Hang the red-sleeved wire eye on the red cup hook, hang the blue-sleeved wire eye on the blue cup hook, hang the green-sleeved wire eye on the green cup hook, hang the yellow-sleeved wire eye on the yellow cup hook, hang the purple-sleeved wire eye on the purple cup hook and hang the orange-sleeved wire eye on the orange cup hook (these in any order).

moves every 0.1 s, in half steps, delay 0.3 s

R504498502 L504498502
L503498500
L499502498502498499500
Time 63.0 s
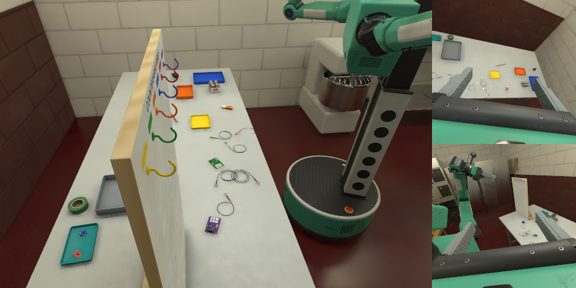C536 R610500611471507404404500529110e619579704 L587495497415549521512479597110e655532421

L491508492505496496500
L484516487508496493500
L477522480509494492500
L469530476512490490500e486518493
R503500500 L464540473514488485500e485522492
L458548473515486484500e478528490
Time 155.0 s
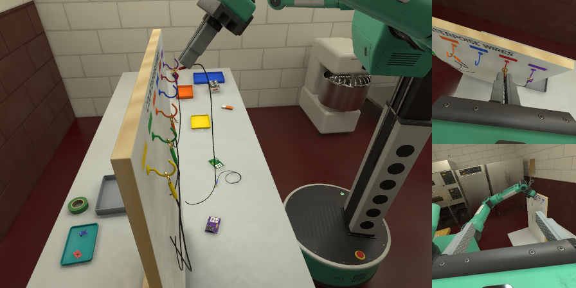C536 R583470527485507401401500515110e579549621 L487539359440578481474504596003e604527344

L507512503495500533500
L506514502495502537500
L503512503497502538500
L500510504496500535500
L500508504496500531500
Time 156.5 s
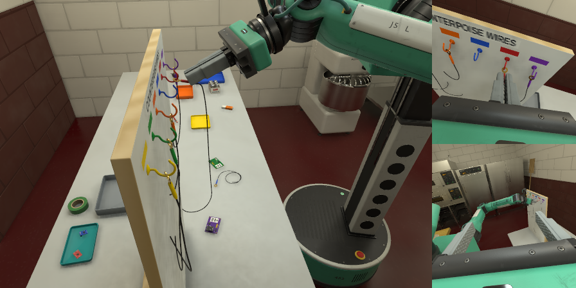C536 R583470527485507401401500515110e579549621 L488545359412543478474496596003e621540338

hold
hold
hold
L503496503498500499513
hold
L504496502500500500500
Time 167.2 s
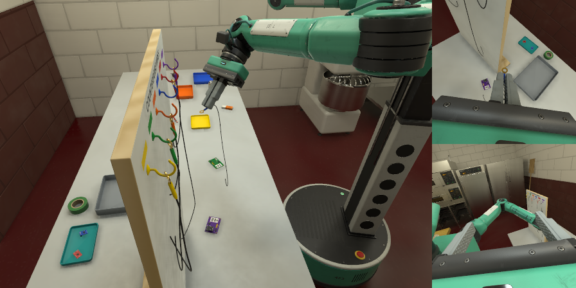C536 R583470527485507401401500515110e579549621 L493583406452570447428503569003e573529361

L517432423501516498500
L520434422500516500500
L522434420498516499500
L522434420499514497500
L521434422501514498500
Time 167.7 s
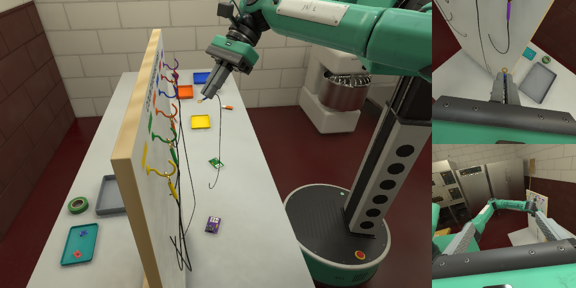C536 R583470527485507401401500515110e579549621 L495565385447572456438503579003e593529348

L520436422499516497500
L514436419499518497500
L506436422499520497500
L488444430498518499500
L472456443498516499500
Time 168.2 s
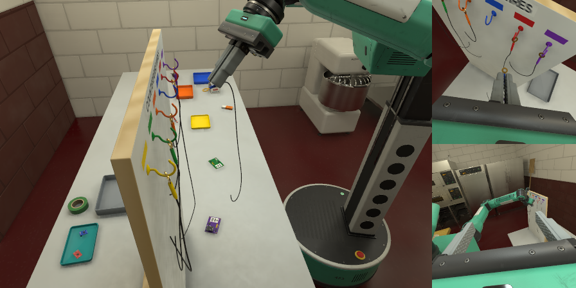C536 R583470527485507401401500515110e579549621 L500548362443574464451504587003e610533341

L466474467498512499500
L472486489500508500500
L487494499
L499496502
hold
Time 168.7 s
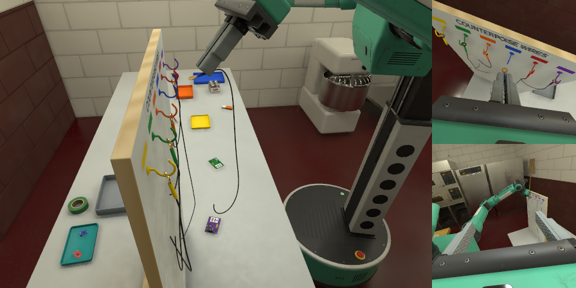C536 R583470527485507401401500515110e579549621 L495536345439575474466505594003e611533341

hold
hold
hold
L502498505
L503498508
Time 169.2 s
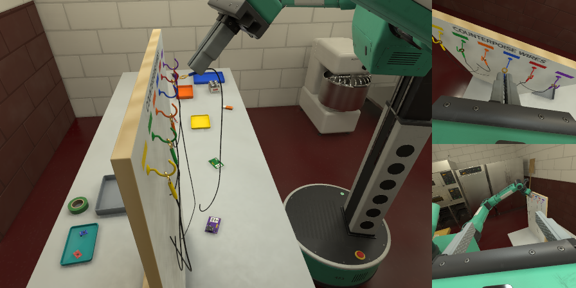C536 R583470527485507401401500515110e579549621 L493535345439575475467505594003e609532341

hold
hold
hold
hold
hold
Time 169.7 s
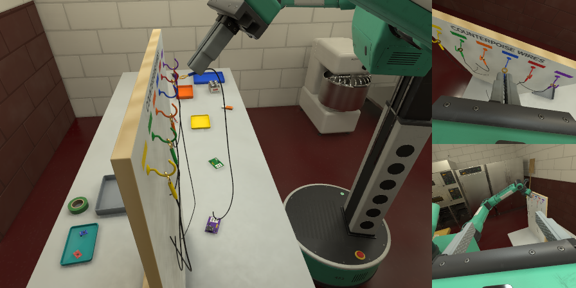C536 R583470527485507401401500515110e579549621 L493536345439575475467505594003e609532341

hold
hold
hold
hold
hold
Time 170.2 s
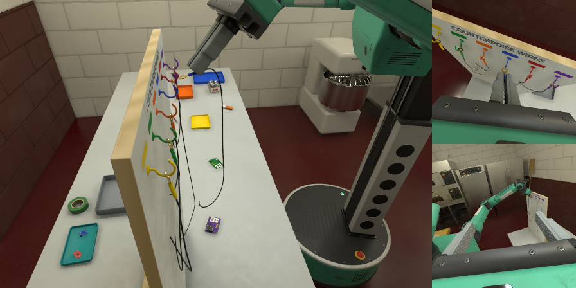C536 R583470527485507401401500515110e579549621 L493536345439575475467505594003e609532341

hold
hold
hold
hold
hold
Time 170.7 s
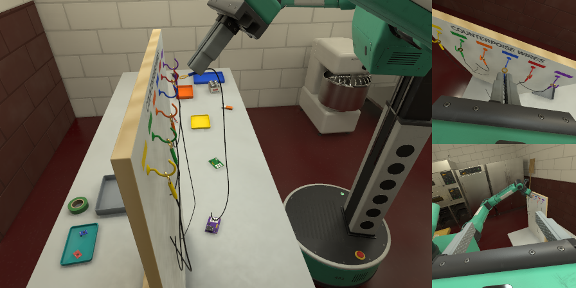C536 R583470527485507401401500515110e579549621 L493536345439575475467505594003e609532341

hold
hold
hold
hold
hold
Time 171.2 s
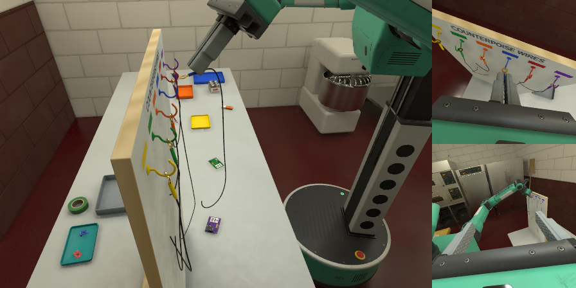C536 R583470527485507401401500515110e579549621 L493536345439575475467505594003e609532341

hold
hold
hold
hold
hold
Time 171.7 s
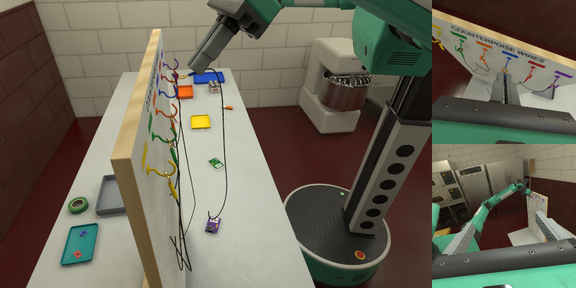C536 R583470527485507401401500515110e579549621 L493536345439575475467505594003e609532341

hold
hold
hold
hold
hold
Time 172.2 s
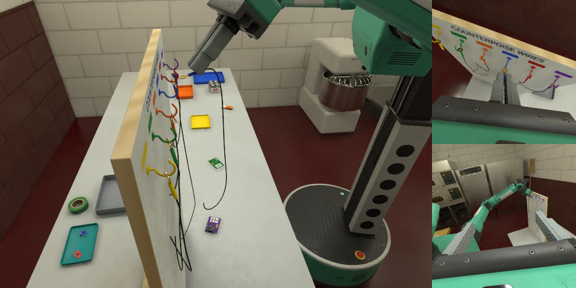C536 R583470527485507401401500515110e579549621 L493536345439575475467505594003e609532341

hold
hold
hold
L497498501
L491500501
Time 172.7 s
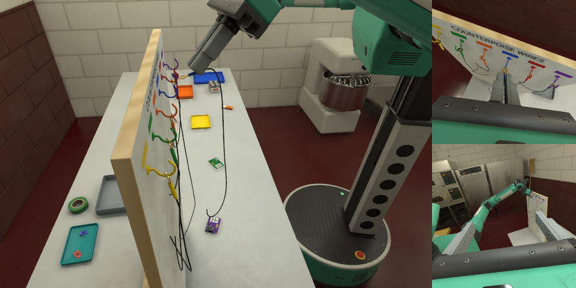C536 R583470527485507401401500515110e579549621 L493536345439575475467505594003e609532341

L487502499
L487502499
L491504501
L497504501
L503502503
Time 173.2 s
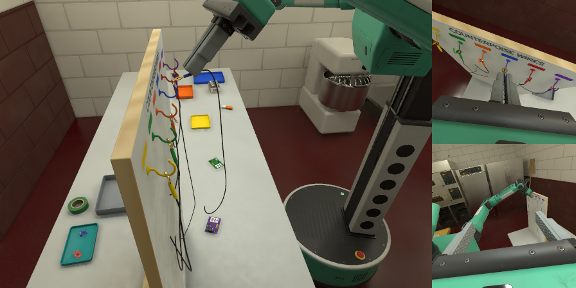C536 R583470527485507401401500515110e579549621 L491536345439575475467505594003e608531342

L506502502
L506504502
L506506502
L507508503498500506500
L509508504497500512500
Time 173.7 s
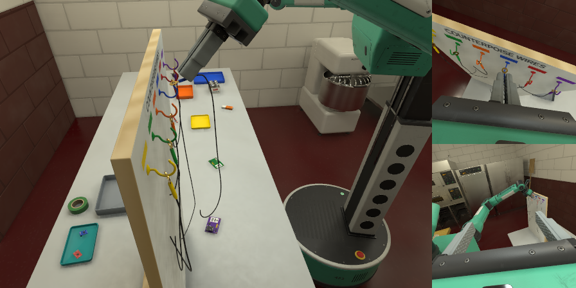C536 R583470527485507401401500515110e579549621 L489538345439575475467505594003e607531342

L510510502497500523500
L507512503497500533500
L506512502497502538500
L503512503495502537500e546526493
L500510504496500535500e536524496
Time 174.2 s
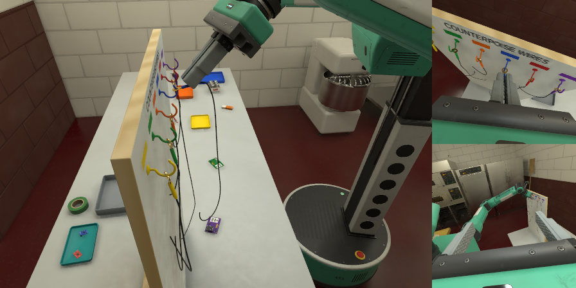C536 R582470527485507401401500515110e579549621 L490541345432568473466503594003e613535340

Re500502496 L498508506496500531500e528522496
L500502504497502518500
hold
hold
hold
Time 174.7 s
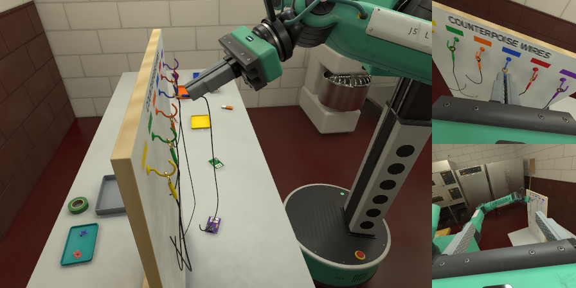C536 R583470527485507401401500515110e579549621 L490545345414542471467496594003e625541338

hold
hold
hold
hold
hold
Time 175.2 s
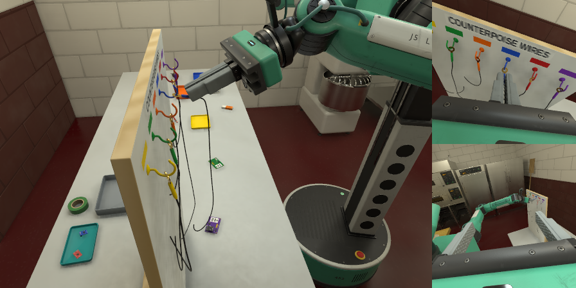C536 R583470527485507401401500515110e579549621 L490545345413539472467495594003e626542338

hold
hold
hold
hold
L503496503500500500513
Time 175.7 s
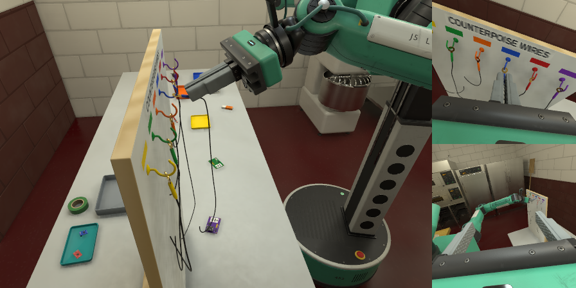C536 R583470527485507401401500515110e579549621 L490545345413539472467495594003e626542338

hold
hold
hold
hold
hold
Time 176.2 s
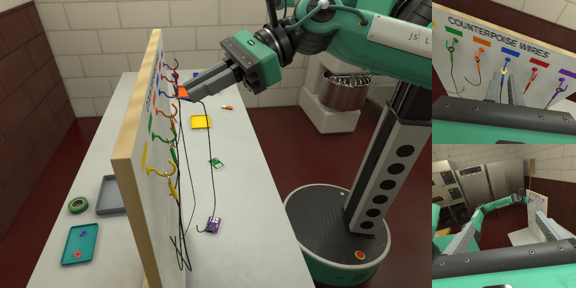C536 R583470527485507401401500515110e579549621 L490545345413539472467495594016e626542338

hold
hold
L506496500
hold
hold
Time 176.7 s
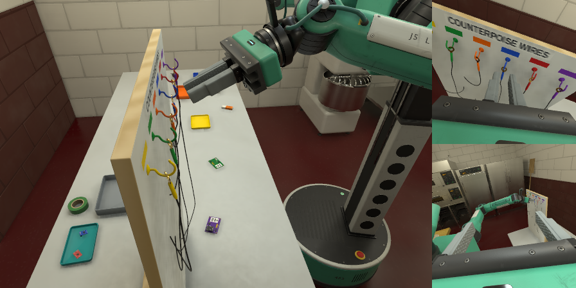C536 R583470527485507401401500515110e579549621 L490545345413539472467495594016e626542338

hold
hold
hold
hold
hold
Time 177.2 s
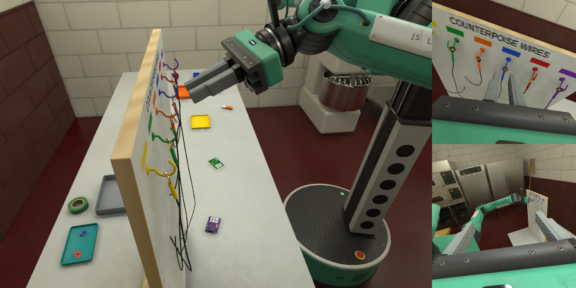C536 R583470527485507401401500515110e579549621 L490545345413539472467495594016e626542338

hold
hold
hold
L511494505501500498503
L526492506501500498511
